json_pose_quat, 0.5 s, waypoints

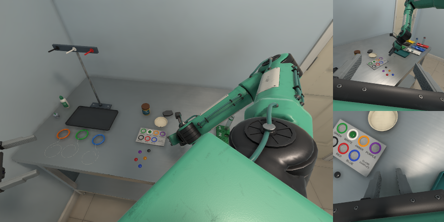R 388 -394 850, 49 -14 -86, -25 -97 1, 31. L 530 75 1113, -23 -96 -15, -96 25 -10, 110. Camera 111 -58 1513, 49 -49 -73, -71 -71 0
{"right": {"position": [0.388, -0.394, 0.850], "rotation": [0.038, 0.957, -0.121, 0.262], "gripper": 0.031}, "left": {"position": [0.530, 0.075, 1.113], "rotation": [0.491, 0.436, -0.619, 0.431], "gripper": 0.110}}

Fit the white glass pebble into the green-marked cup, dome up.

{"right": {"position": [0.340, -0.409, 0.831], "rotation": [0.039, 0.958, -0.124, 0.257]}}
